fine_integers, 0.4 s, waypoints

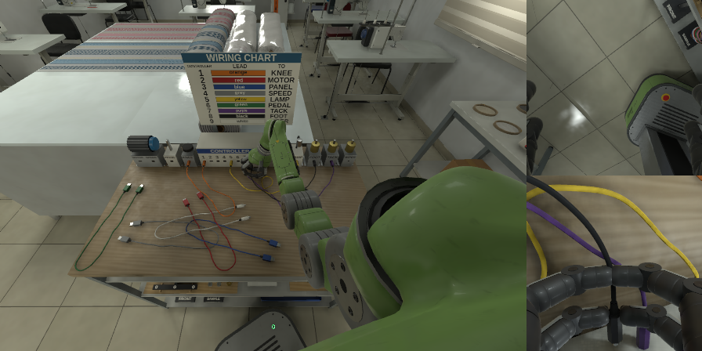R 638 -284 31, 20 34 -92, 46 80 40, 0, tips 19 -6 129, 18 4 129, -18 11 129, -18 -11 129. L 299 499 26, 0 0 -100, 38 -93 0, 126, tips 18 74 147, 18 -74 147, -18 -74 147, -18 74 147. Base. Head -30 50. Camera 100 -39 715, 56 -32 -76, -50 -87 0
63823,-28389,3057,7657,28756,5943,0,1861,-596,12939,1842,352,12943,-1842,1070,12920,-1842,-1149,12912,29936,49918,2581,-30802,-6052,53,12610,1842,7400,14657,1842,-7408,14654,-1842,-7407,14654,-1842,7408,14654,0,0,0,-5240,8679

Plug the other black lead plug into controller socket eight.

64430,-28755,3013,7653,28752,5934,0,1867,834,11885,1842,-1905,11194,-1842,-1341,11210,-1842,1239,11229,29911,49929,2584,-30809,-6054,64,12610,1842,7400,14657,1842,-7408,14653,-1842,-7408,14653,-1842,7408,14654,12,14,1,-5234,8679
